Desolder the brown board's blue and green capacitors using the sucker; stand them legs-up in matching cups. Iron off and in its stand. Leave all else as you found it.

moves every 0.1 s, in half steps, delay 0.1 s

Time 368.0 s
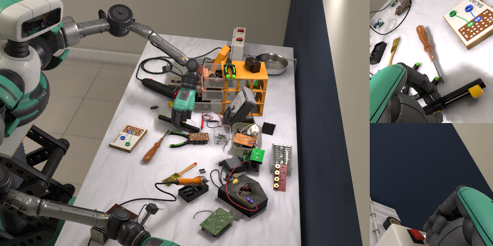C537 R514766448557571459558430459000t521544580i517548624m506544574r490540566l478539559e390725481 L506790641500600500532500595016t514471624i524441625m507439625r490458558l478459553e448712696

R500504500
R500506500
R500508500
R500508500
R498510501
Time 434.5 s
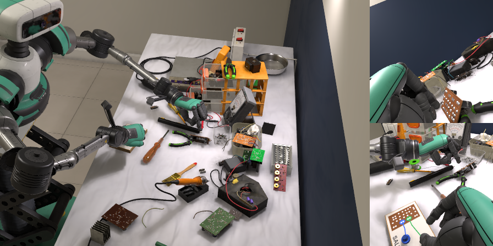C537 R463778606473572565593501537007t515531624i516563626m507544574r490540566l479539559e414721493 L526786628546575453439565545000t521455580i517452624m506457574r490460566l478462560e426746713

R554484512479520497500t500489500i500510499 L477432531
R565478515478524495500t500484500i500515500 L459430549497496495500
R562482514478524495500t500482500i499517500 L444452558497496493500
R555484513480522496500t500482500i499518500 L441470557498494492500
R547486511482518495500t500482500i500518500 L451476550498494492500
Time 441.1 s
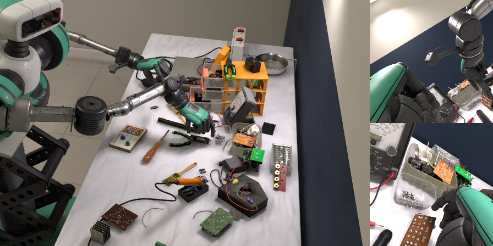C537 R527785621512599503594489466051t515502625i515592625m506543575r490540566l479539559e439729565 L493761663564564457446577534000t521455580i517452624m506457574r490460566l478462560e375740729

R496484500
R497484499
hold
R498494501
hold
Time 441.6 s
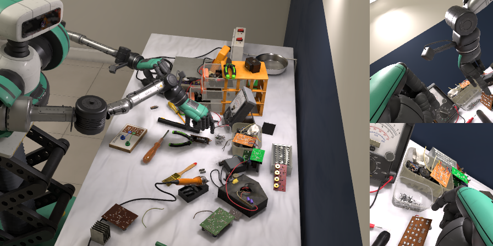C537 R526781621512599503594489466051t515502625i515592625m506543575r490540566l479539559e440728564 L493761663564564457446577534000t521455580i517452624m506457574r490460566l478462560e375740729

hold
R497508495
R496516491
R496520491
R497518493
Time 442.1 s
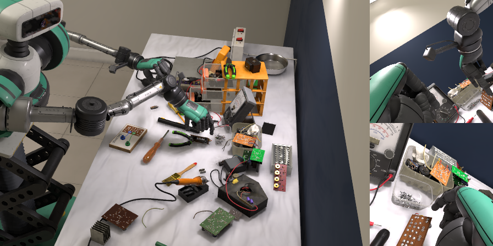C537 R526782620512599503594489466051t515502625i515592625m506543575r490540566l479539559e440729563 L493761663564564457446577534000t521455580i517452624m506457574r490460566l478462560e375740729

R497516495
R498514496
R498510501
R501510502
R502508504
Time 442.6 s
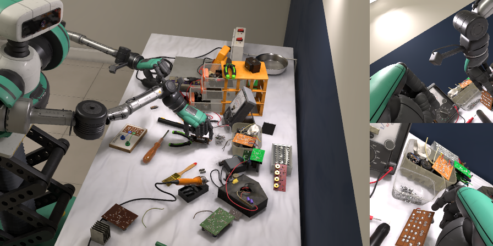C537 R525787619512599503594489466051t515502625i515592625m506543575r490540566l479539559e440731562 L493761663564564457446577534000t521455580i517452624m506457574r490460566l478462560e375740729

R502506504
R501504506
R500504504
R501502502
R501500502
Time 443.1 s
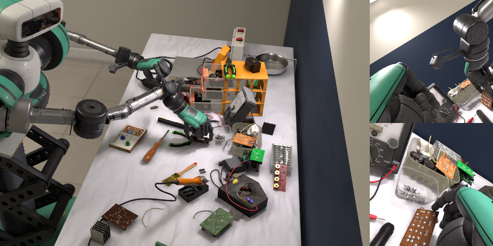C537 R526788620512599503594489466051t515502625i515592625m506543575r490540566l479539559e439732564 L493761663564564457446577534000t521455580i517452624m506457574r490460566l478462560e375740729

hold
hold
hold
Rt500504500i500495500
hold
Ri500495500
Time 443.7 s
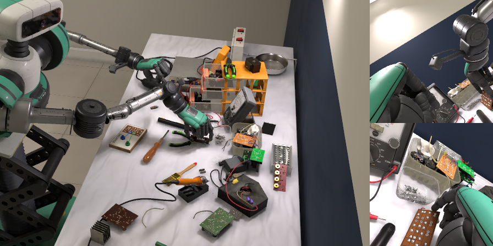C537 R526788621512599503594489466047t515504625i515589625m506543575r490540566l479539559e439732564 L493761663564564457446577534000t521455580i517452624m506457574r490460566l478462560e375740729

Rt500500499i500499500
Rt500503500i500495500m500500499r500500499
Rt500508500i500491500m501500497r500500497l500500497
Rl501500497
R502498499t500510500i500490500m500500497r500500497
Ri501490500m500500497r500500497l501501498
Rt501510500m500500497l501500498
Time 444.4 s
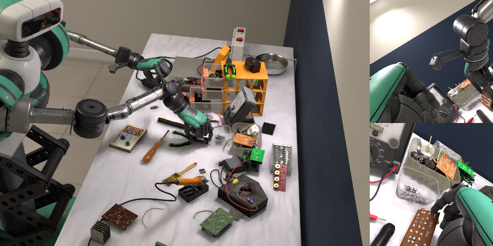C537 R526788621512599503594489466044t515506624i515586625m507543571r490540563l479539557e439732564 L493761663564564457446577534000t521455580i517452624m506457574r490460566l478462560e375740729

Rt501509500i501490500m500500497r500500497l500500498
Rm500500497r500500497l500500498
hold
Rt500509500m500500497r500501498l500501498
hold
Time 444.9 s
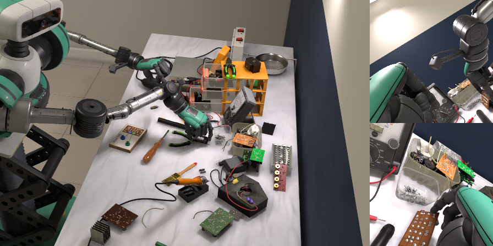C537 R526788621512599503594489466041t515508624i515585625m506543566r491540558l479540553e439732565 L493761663564564457446577534000t521455580i517452624m506457574r490460566l478462560e375740729

hold
Rm500501498r499501499l500501499
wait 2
R499492498m500501499r500501499
R498486496502500499500
R499486494508496498500
R499492494518492496500e507498446
